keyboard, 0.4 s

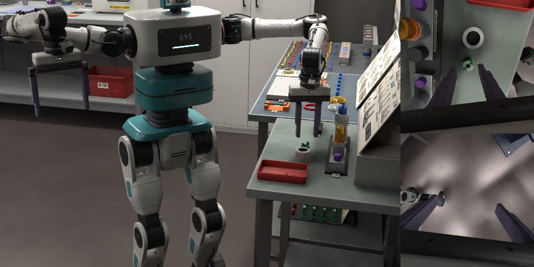R -401 525 1524, 0 100 0, -89 0 -45, 128. L 354 695 1746, 0 100 0, -100 0 -1, 48. Base. Camera 771, 0 37 93, 100 1 0

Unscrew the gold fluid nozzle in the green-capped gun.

L> d22 r58 s25 e15
